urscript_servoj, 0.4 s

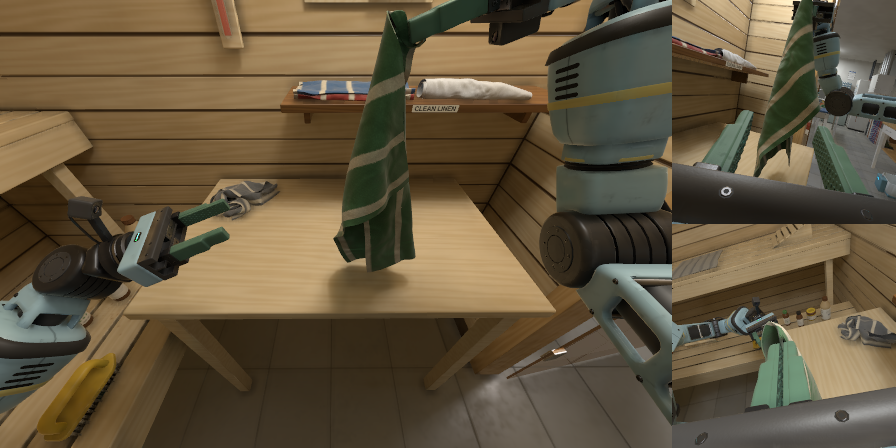R joints 111 14 -12 81 -83 100 -21, 541 -92 1258, 2 94 -35, 100 -3 -1, 2. L joints 45 51 -12 120 142 -39 107, 476 179 1037, 30 -92 24, -95 -31 -3, 59. Torso joints 355. Base. Head 0 42. Camera 215 0 1263, 74 0 -67, 0 -100 0
servoj([1.9310, 0.2426, -0.2015, 1.4181, -1.4509, 1.7398, -0.3608]) # right
rq_move(250) # right
servoj([0.7880, 0.8831, -0.2053, 2.0877, 2.4747, -0.6748, 1.8724]) # left
rq_move(119) # left
set_torso([0.355])
set_base([0.000, 0.000, 0.0000])
set_head([-0.0016, 0.7323])

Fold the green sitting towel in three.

servoj([1.8716, 0.2719, -0.2253, 1.5151, -1.4089, 1.7185, -0.3390]) # right
rq_move(253) # right
servoj([0.7684, 0.8643, -0.1986, 2.0898, 2.4867, -0.6731, 1.8689]) # left
set_head([-0.0036, 0.7321])
